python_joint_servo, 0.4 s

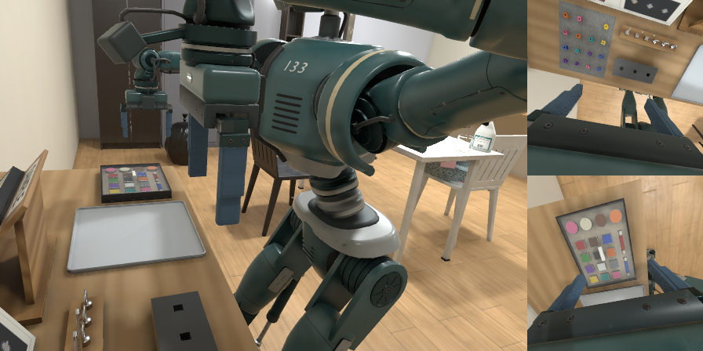R joints 94 97 -92 117 -89 91 -71, 320 -455 163, 0 1 -100, -100 -1 0, 110. L joints -20 112 42 122 118 -95 44, 333 316 309, 0 0 -100, 0 -100 0, 110. Torso joints 370. Base. Camera 428 661 455, -38 -86 -34, -92 37 9
right.servo_j([1.636, 1.699, -1.611, 2.044, -1.561, 1.593, -1.239])
right.gripper.move(0.110)
left.servo_j([-0.349, 1.950, 0.728, 2.122, 2.058, -1.666, 0.776])
left.gripper.move(0.110)
torso.move(0.370)
base.move(0.000, 0.000, 0.000)

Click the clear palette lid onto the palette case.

finish()
